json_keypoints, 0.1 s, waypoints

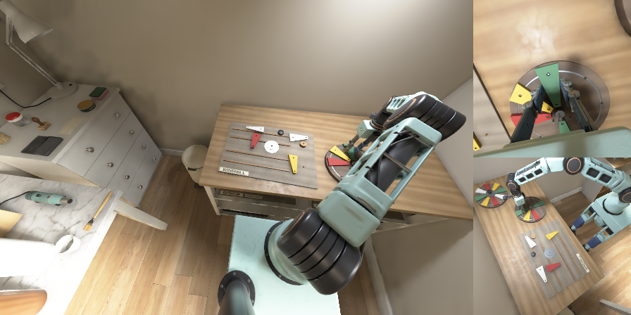R 561 -392 822, -2 1 -100, 3 -100 -1, 38. Base. Camera -12 145 1507, 53 8 -84, 14 -99 0
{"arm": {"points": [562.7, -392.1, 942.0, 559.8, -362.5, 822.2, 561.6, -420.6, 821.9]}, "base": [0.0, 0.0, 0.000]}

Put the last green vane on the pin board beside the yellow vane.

{"arm": {"points": [563.0, -392.7, 940.4, 560.0, -366.6, 820.6, 561.6, -417.0, 820.2]}}
